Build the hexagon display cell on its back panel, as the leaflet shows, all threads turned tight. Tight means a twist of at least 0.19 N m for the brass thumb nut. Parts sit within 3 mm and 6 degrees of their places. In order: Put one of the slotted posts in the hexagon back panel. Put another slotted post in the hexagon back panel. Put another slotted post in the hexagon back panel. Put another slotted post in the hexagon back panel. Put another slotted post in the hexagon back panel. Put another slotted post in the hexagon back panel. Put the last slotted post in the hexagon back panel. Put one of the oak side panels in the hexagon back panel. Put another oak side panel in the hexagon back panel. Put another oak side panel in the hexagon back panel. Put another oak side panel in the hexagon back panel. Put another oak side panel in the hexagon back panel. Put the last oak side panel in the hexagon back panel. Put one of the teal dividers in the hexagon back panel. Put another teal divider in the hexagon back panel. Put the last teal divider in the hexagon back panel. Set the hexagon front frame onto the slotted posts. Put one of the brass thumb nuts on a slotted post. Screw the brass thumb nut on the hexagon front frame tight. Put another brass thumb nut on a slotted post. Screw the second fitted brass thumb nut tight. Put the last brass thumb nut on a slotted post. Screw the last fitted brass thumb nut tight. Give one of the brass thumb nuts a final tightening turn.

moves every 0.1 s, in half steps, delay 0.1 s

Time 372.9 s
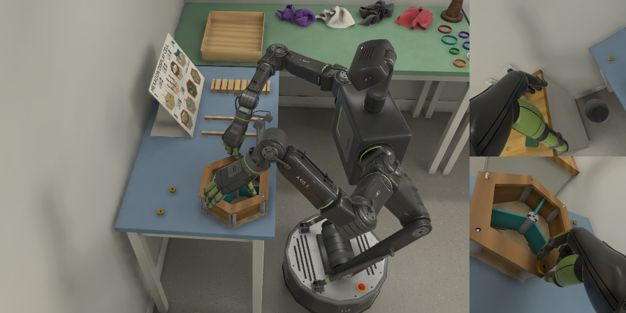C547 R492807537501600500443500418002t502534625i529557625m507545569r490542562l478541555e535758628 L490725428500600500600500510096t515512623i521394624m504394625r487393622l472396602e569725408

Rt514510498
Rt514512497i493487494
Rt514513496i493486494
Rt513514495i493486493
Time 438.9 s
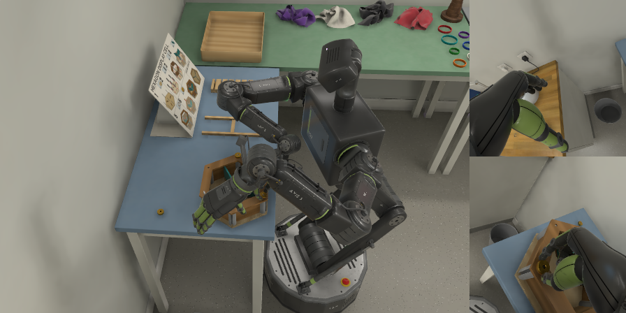C547 R515807489501600500409501458008t507529625i523560626m507545569r490542562l478541556e487748556 L483725411500600500596500526096t515512623i521394624m504394625r487393622l472396602e564725405

Rt512517495i496484494
Rt510518494
Rt508519494
Rt502498499i499502500
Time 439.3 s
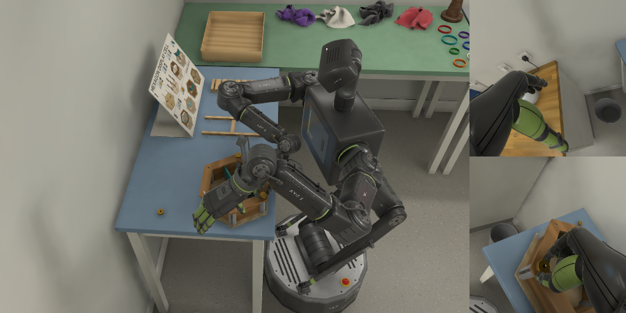C547 R515807489501600501409501458011t516528625i516562626m507545569r490542562l478541556e487748556 L484725411500600500596500526096t515512623i521394624m504394625r487393622l472396602e564725405

Rt501495500i499504500
Rt499496500i500504500
Rt493498500i505502500
Rt487502500i512498500
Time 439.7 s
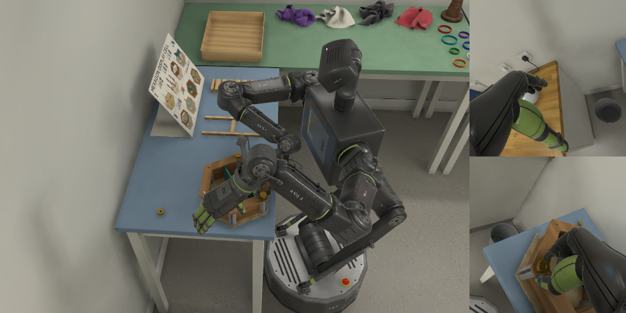C547 R515807488501600501409501458017t516524625i516566626m507545569r490542562l478541556e487748556 L484725410500600501596500526096t515512623i521394624m504394625r487393622l472396602e564725405

Rt484506500i514494500
Rt489508500i511492500
Rt498510500i502491499
Rt508514499i495487497
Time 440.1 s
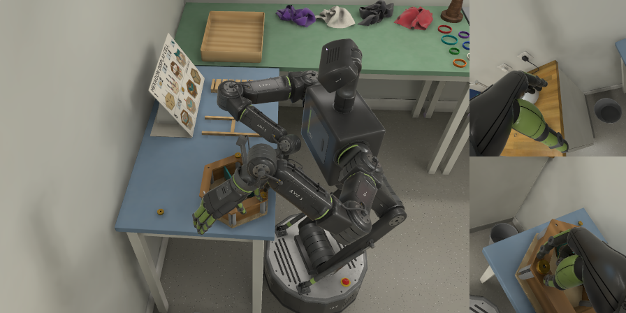C547 R515807489501600500409501458006t500531625i531558626m507545569r490542562l478541556e487748556 L484725411500600500596500526096t515512623i521394624m504394625r487393622l472396602e564725405

Rt512516497i491484494
Rt514510499i493487495
Ri493488495
Rt514510498i493488494
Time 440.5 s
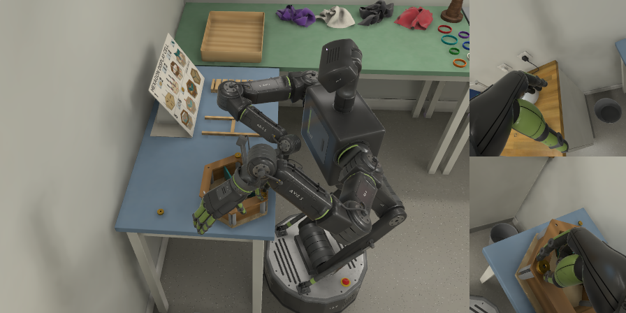C547 R515807489501600500409501458003t503533625i529557626m507545569r490542562l478541556e487748556 L484725411500600500596500526096t515512623i521394624m504394625r487393622l472396602e564725405

Rt514511497i492487494
Rt514513496
Rt513515495i493486494
Rt513516495
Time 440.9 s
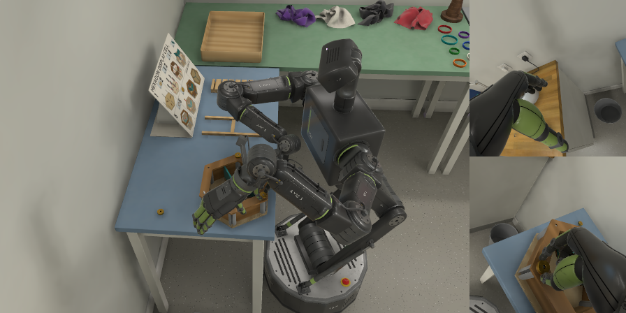C547 R515807489501600500409501458009t508529625i522561626m507545569r490542562l478541556e487748556 L483726410500600501596500526096t515512623i521394624m504394625r487393622l472396602e564725405

Rt512518494i496484494
hold
Rt504499500i498501500
Rt502496500i499504500
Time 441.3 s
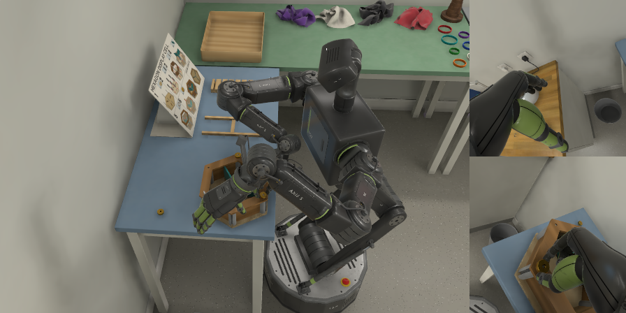C547 R515807489501600501409501458011t515527625i516562626m507545569r490542562l478541556e487748556 L483725411500600500596500526096t515512623i521394624m504394625r487393622l472396602e564725405

Rt501496499i499504499
Rt497497499i503503499
Rt490500500i509500500
Rt485505500i514495500
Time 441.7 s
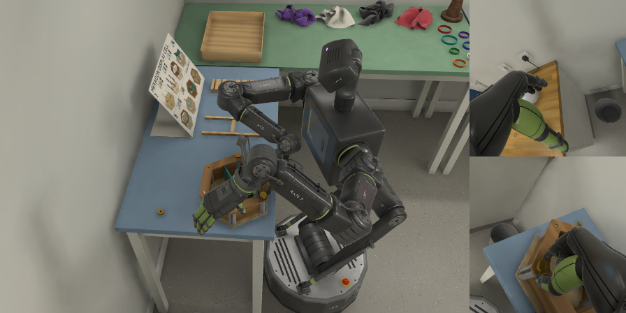C547 R515807488501600500409501458018t514523624i517567625m507545569r490542562l478541556e487748556 L484725410500600501596500526096t515512623i521394624m504394625r487393622l472396602e564725405

Rt486508500i513492500
Rt494509500i506491499
Rt504512500i497488498
Rt511515498i491485495
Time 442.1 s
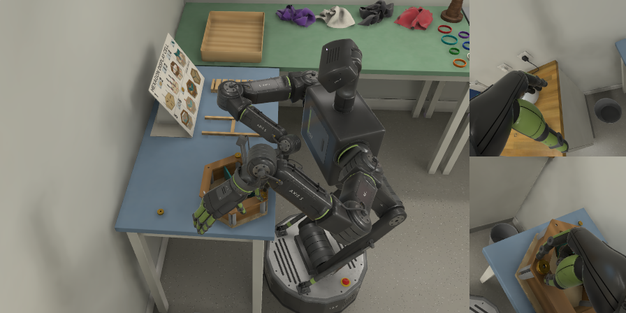C547 R515807489501600500409501458003t501533625i530557625m507545569r490542562l478541556e487748556 L484725411500600500596500526096t515512623i521394624m504394625r487393622l472396602e564725405

Rt514510499
hold
Rt514510498i494488495
Rt513512497i493488494
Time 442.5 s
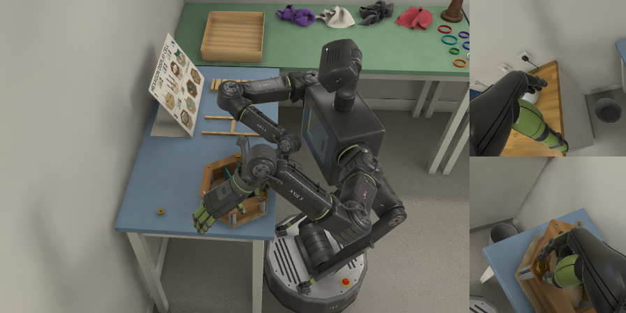C547 R515807489501600500409501458005t504531625i528557626m507545569r490542562l478541556e487748556 L484725411500600500596500526096t515512623i521394624m504394625r487393622l472396602e564725405

Rt513513496i493487494
Rt513515495
Rt512516495i495485494
Rt512517495
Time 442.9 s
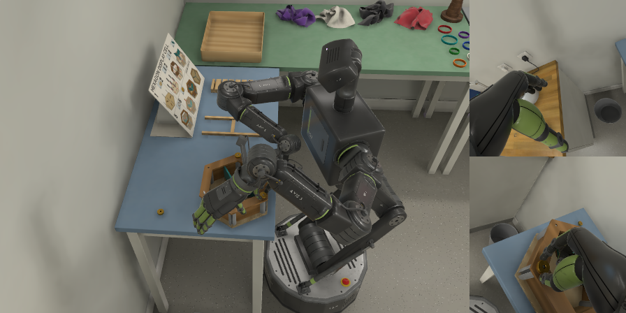C547 R515807489501600501409501458009t509528625i522561626m507545569r490542562l478541556e487748556 L484725411500600500596500526096t515512623i521394624m504394625r487393622l472396602e564725405

Rt510518494
Rt504500499i497501500
Rt502498499i498503500
Rt502496500i498505500
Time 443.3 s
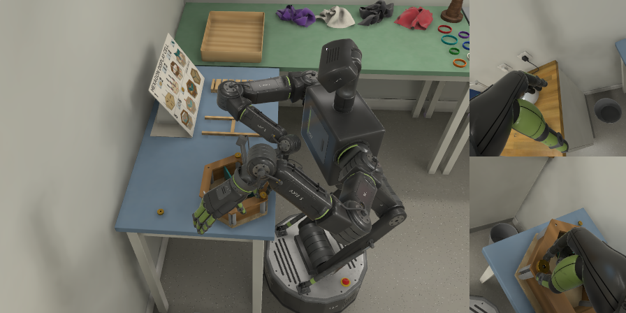C547 R515807489501600500409501458013t516526625i516563626m507545569r490542562l478541556e487748556 L484725411500600500596500526096t515512623i521394624m504394625r487393622l472396602e564725405

Rt499497500i500503500
Rt492499500i506501500
Rt486503500i513497500
Rt484507500i514493500
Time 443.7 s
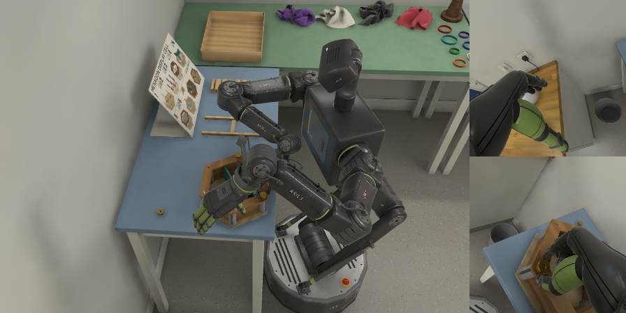C547 R515807489501600500409501458016t509524625i522566626m507545569r490542562l478541556e487748556 L484725411500600500596500526096t515512623i521394624m504394625r487393622l472396602e564725405

Rt490508500i509492499
Rt500511499i500490498
Rt510514499i494486496
Rt513515498i492484495
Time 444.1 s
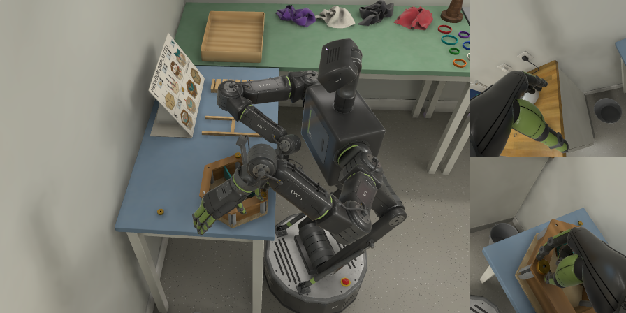C547 R515807489501600501409501458003t501533625i530557625m507545569r490542562l478541556e487748556 L484725411500600500596500526096t515512623i521394624m504394625r487393622l472396602e564725405

Rt514510499i493487496
Ri493488495
Rt514510497i493488494
Rt514512497i493487494
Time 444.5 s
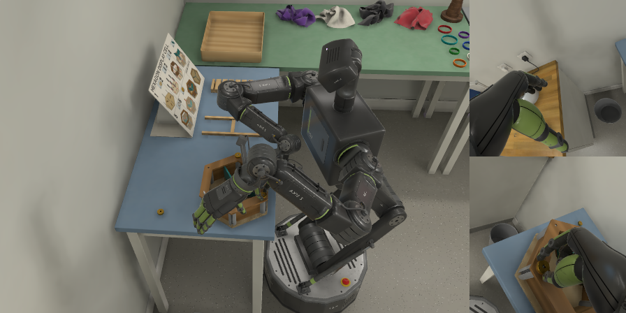C547 R515807489501600500409501458004t504532625i528558626m507545569r490542562l478541556e487748556 L484725411500600500596500526096t515512623i521394624m504394625r487393622l472396602e564725405

Rt514513496i492486494
Rt514515495
R503500503i495485494
Rt512518494
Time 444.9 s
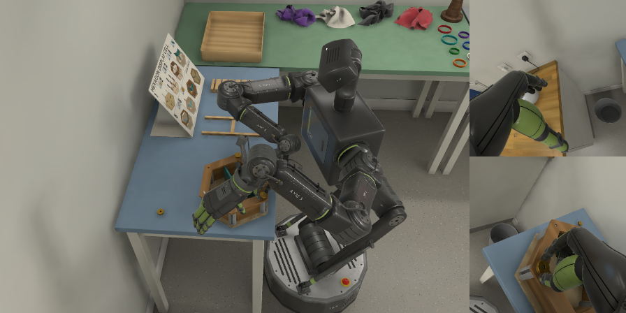C547 R515807489501600500409501458010t510528625i519561626m507545569r490542562l478541556e487748556 L483726411500600500596500526096t515512623i521394624m504394625r487393622l472396602e564725405

Ri499483494
Rt504499500i498502500
Rt501496500i498505500
hold
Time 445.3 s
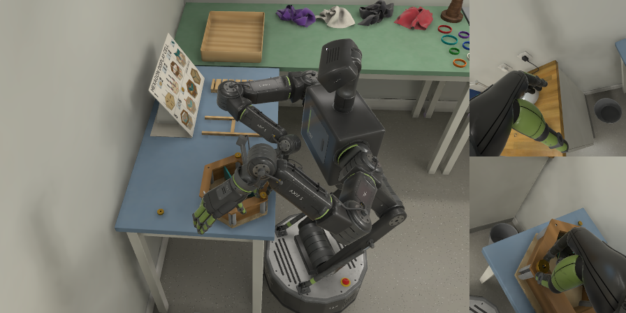C547 R515807489501600500409501458013t517526625i515564626m507545569r490542562l478541556e487748556 L484725411500600500596500526096t515512623i521394624m504394625r487393622l472396602e564725405

Rt495497499i504502499
Rt488501499i511499499
Rt484506500i515495500
Rt486508500i512493500
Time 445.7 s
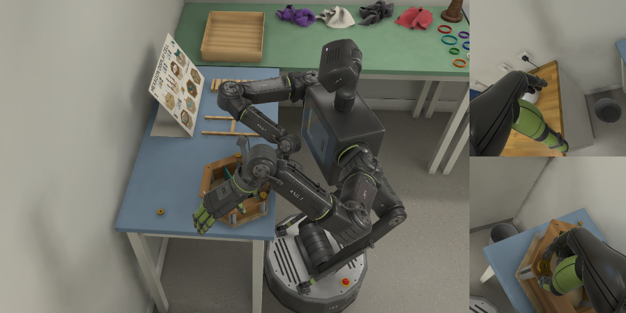C547 R515808489501600501409501458016t508524624i523566625m507545569r490542562l478541556e487748556 L484725410500600501596500526096t515512623i521394624m504394625r487393622l472396602e564725405

Rt496510500i504491499
Rt506513499i495487497
Rt513515498i492484495
Rt515509499i493487496
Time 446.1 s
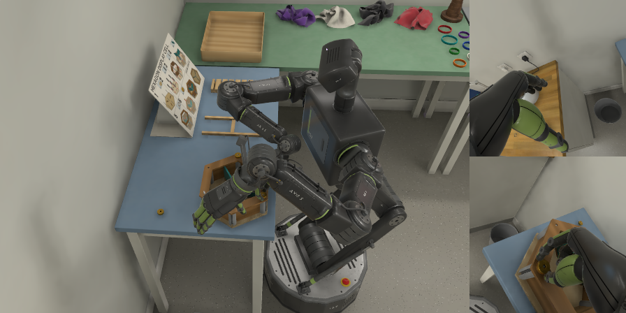C547 R515808489501600500409501458002t501534625i529557625m507545569r490542562l478541556e487748556 L484725411500600500596500526096t515512623i521394624m504394625r487393622l472396602e564725405

Rt514509499i493488495
Rt514510498
Rt513511497i492487494
Rt514513496
